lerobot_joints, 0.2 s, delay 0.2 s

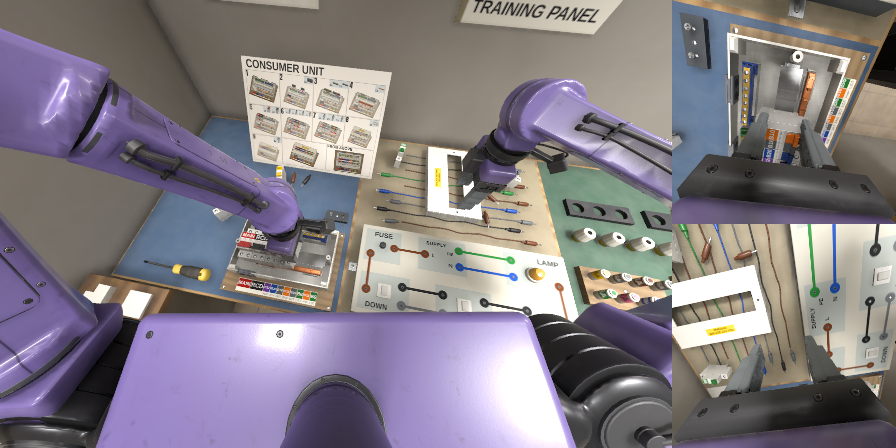R joints 125 77 63 125 -42 -113 5, 402 -299 190, -1 -1 -100, -98 20 1, 57. L joints 154 4 33 139 -32 -30 152, 303 102 91, -1 0 -100, -98 20 1, 44. Torso joints 775. Base. Head 0 64. Camera 113 0 619, 44 0 -90, -1 -100 0
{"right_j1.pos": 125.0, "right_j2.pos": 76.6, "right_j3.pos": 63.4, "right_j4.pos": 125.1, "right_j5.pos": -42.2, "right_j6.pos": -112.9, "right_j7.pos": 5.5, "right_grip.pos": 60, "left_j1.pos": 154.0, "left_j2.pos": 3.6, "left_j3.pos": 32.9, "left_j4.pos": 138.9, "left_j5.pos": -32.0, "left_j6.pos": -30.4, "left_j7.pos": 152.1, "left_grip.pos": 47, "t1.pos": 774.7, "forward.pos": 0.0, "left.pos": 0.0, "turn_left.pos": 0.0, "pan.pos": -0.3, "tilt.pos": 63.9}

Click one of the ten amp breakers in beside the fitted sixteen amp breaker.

{"right_j1.pos": 124.9, "right_j2.pos": 76.4, "right_j3.pos": 63.4, "right_j4.pos": 124.9, "right_j5.pos": -42.3, "right_j6.pos": -112.8, "right_j7.pos": 5.4, "right_grip.pos": 60, "left_j1.pos": 152.3, "left_j2.pos": 1.7, "left_j3.pos": 31.8, "left_j4.pos": 138.6, "left_j5.pos": -33.7, "left_j6.pos": -27.0, "left_j7.pos": 151.7, "left_grip.pos": 36, "t1.pos": 774.6, "forward.pos": 0.1, "left.pos": 0.0, "turn_left.pos": 0.0, "pan.pos": -0.3, "tilt.pos": 63.9}
